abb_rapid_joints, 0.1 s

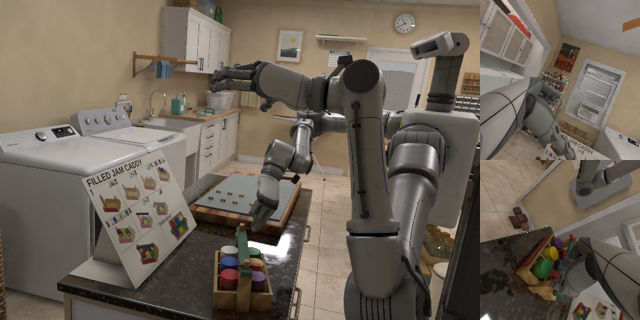R joints 87 18 -91 111 62 -33 -9, 439 255 1051, 32 25 -91, -57 82 2, 2, tips 16 37 134, 17 63 136, 7 47 71, -11 46 62. L joints -6 59 75 136 -110 78 -103, 390 470 1434, 86 -37 -34, -49 -78 -40, 104, tips 9 10 133, 25 -112 135, 6 -113 135, -11 -113 131. Torso joints 839. Base. Camera 22 1105 1465, 48 -85 -23, -85 -51 9
T_ROB_R: MoveAbsJ [86.5,17.7,-90.6,110.9,61.6,-32.6,-9.2], vmax, fine, tool0;
T_ROB_R: g_MoveTo 2.0;
T_ROB_R: Set_thumb [16.3,36.9,134.1];
T_ROB_R: Set_index [17.0,62.7,135.9];
T_ROB_R: Set_middle [7.4,47.5,70.6];
T_ROB_R: Set_ring [-11.0,45.8,62.2];
T_ROB_L: MoveAbsJ [-6.3,59.0,75.4,135.9,-109.7,78.1,-103.4], vmax, fine, tool0;
T_ROB_L: g_MoveTo 103.7;
T_ROB_L: Set_thumb [8.8,9.9,133.1];
T_ROB_L: Set_index [24.9,-112.5,134.8];
T_ROB_L: Set_middle [6.5,-112.5,135.3];
T_ROB_L: Set_ring [-11.4,-113.2,131.3];
Set_torso [839.3];
Set_base [0.0,0.0,0.0];

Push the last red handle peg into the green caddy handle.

T_ROB_R: MoveAbsJ [86.7,17.3,-90.9,109.3,62.2,-31.2,-11.2], vmax, fine, tool0;
T_ROB_R: g_MoveTo 0.0;
T_ROB_R: Set_thumb [18.4,44.1,132.2];
T_ROB_R: Set_index [18.0,55.1,133.6];
T_ROB_R: Set_middle [7.3,47.5,70.8];
T_ROB_R: Set_ring [-11.0,45.7,61.8];
T_ROB_L: MoveAbsJ [-6.3,58.9,75.4,135.9,-109.7,78.1,-103.4], vmax, fine, tool0;
